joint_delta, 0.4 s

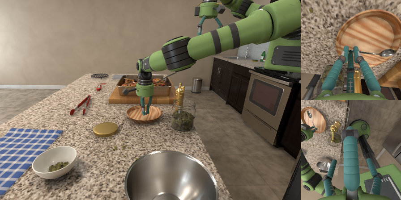R joints 107 14 -79 94 -72 104 -97, 414 1 404, 0 0 -100, 0 -100 0, 102. L joints 64 38 -81 66 74 -76 -67, 550 276 52, 0 1 -100, 99 -10 0, 15. Torso joints 919. Camera 17 795 403, 65 -67 -36, -72 -69 1

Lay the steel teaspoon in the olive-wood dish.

R500500500500500500500501 L478480500461494529484485
